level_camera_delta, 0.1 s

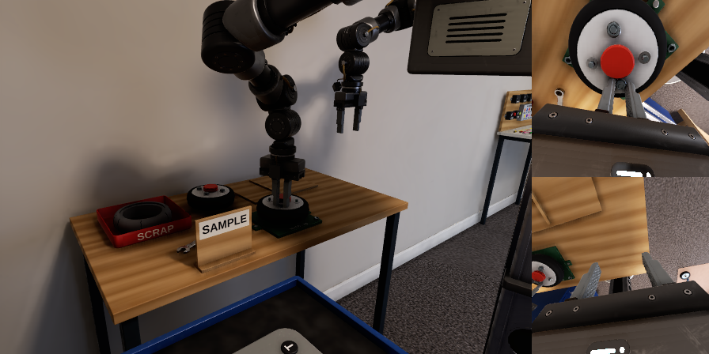R 280 189 1141, 0 100 0, 80 0 60, 70. L 45 341 851, 0 100 0, 88 0 -47, 19. Base. Camera 1255, 0 30 95, 100 -1 0

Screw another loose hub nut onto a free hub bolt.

R500500500 L501500500500438500509 B500500500
